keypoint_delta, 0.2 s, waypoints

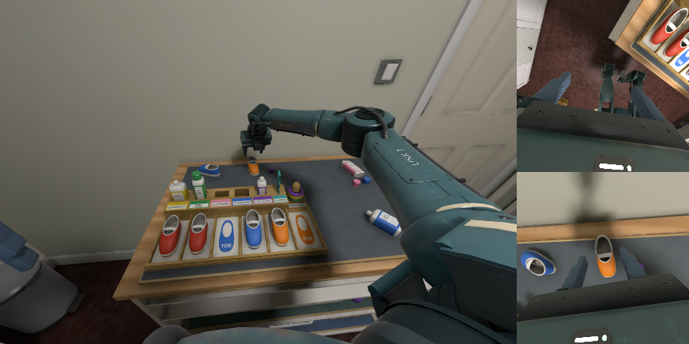R -22 357 643, -13 87 48, 96 0 26, 59. L -342 210 83, 0 100 0, 90 0 43, 110. Base. Camera 462, 0 59 81, 100 0 0

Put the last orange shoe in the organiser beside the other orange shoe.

R498522500502500505503500501 L500500500 B500500500
